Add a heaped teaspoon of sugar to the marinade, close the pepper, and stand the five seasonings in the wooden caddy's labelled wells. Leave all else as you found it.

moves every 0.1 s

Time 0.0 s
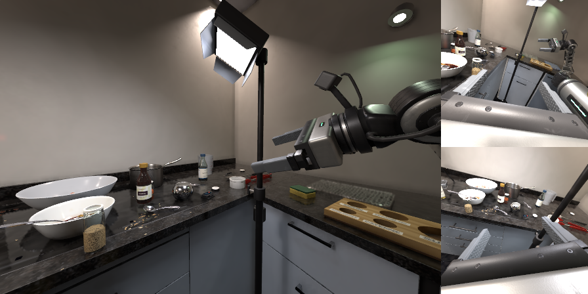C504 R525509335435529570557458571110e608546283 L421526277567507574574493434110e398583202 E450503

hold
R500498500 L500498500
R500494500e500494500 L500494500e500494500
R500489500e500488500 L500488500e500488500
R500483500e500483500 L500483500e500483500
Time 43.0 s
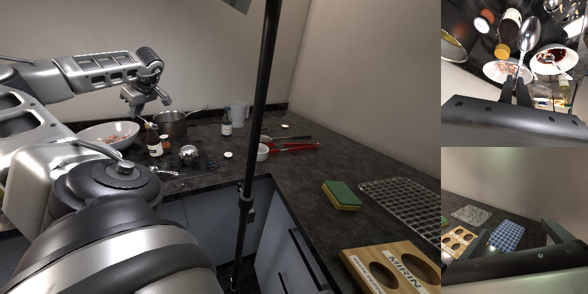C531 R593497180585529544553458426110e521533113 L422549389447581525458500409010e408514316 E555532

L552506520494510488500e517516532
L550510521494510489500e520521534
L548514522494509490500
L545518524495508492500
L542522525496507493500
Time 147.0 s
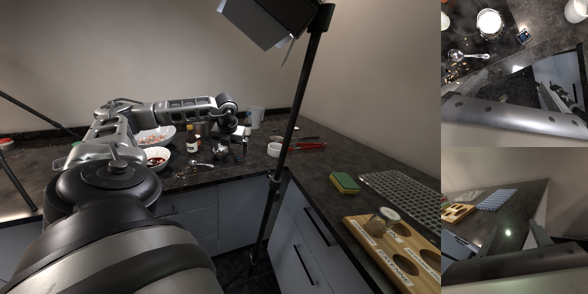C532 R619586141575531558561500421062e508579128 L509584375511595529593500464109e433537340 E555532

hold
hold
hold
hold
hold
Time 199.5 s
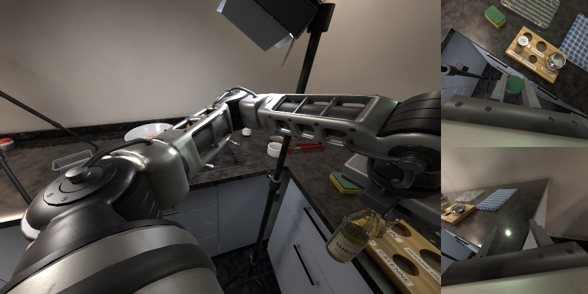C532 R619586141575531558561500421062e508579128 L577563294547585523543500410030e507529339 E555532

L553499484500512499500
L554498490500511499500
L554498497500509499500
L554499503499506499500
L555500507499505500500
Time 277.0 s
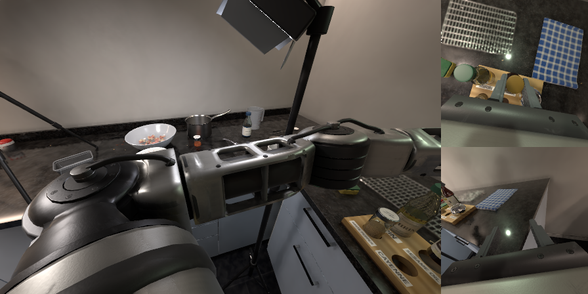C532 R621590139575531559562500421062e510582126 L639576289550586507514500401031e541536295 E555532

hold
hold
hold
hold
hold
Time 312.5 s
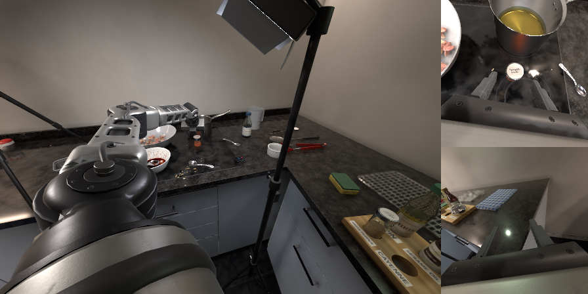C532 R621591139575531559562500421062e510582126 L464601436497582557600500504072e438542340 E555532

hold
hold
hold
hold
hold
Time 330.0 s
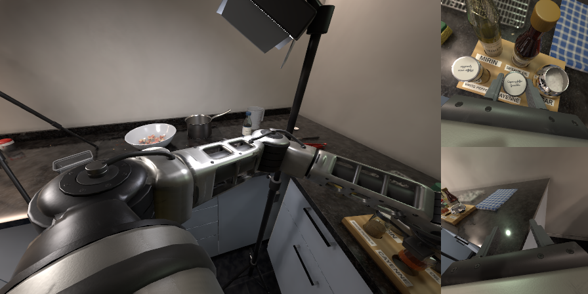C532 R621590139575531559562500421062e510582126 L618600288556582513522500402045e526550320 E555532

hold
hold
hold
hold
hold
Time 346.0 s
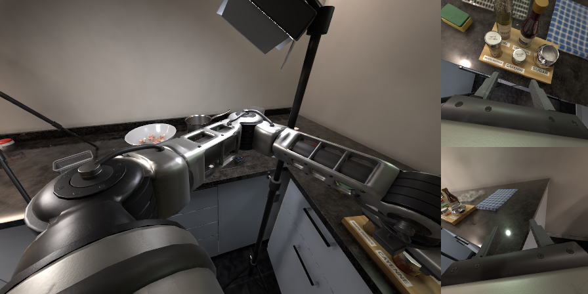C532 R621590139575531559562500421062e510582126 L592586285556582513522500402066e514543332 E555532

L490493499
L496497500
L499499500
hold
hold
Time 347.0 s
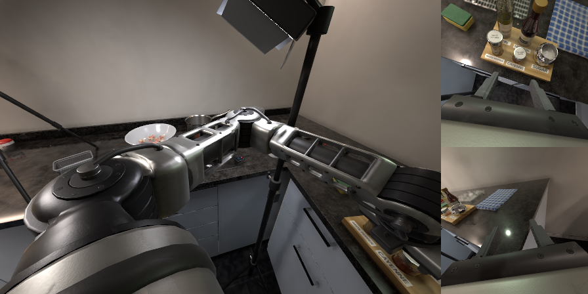C532 R621590139575531559562500421062e510582126 L590585285556582513522500402066e513542333 E555532

hold
hold
hold
hold
hold
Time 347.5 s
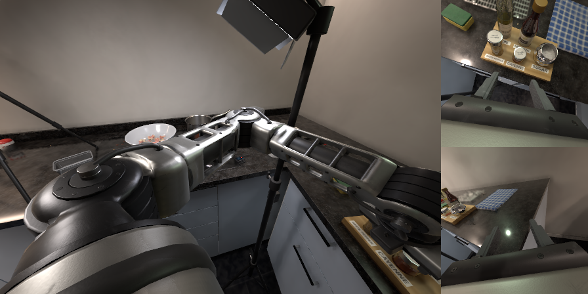C532 R621590139575531559562500421062e510582126 L590585285556582513522500402066e513542333 E555532

hold
hold
hold
hold
hold
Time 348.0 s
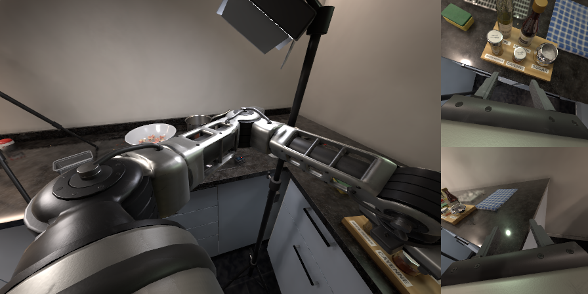C532 R621590139575531559562500421062e510582126 L590585285556582513522500402066e513542333 E555532

hold
hold
hold
hold
hold
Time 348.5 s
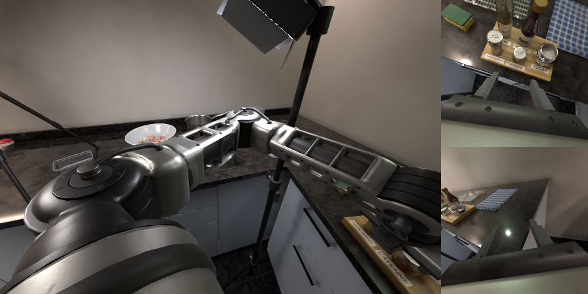C532 R621590139575531559562500421062e510582126 L590585285556582513522500402066e513542333 E555532

hold
hold
hold
hold
hold
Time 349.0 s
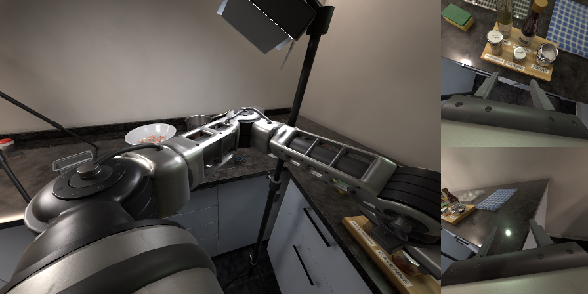C532 R621590139575531559562500421062e510582126 L590585285556582513522500402066e513542333 E555532

hold
hold
hold
hold
hold
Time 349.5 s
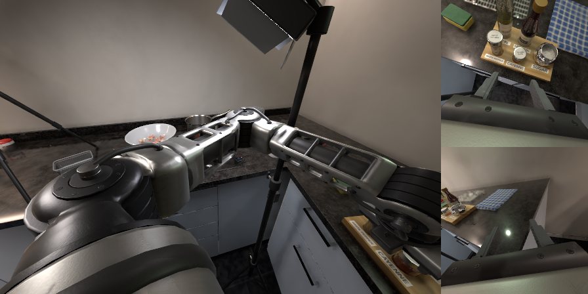C532 R621590139575531559562500421062e510582126 L590585285556582513522500402066e513542333 E555532

hold
hold
hold
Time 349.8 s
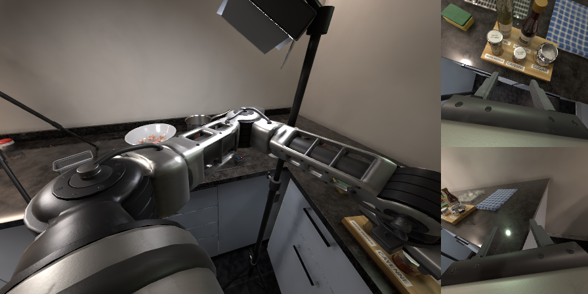C532 R621590139575531559562500421062e510582126 L590585285556582513522500402066e513542333 E555532

hold
hold
hold
hold
hold
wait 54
done
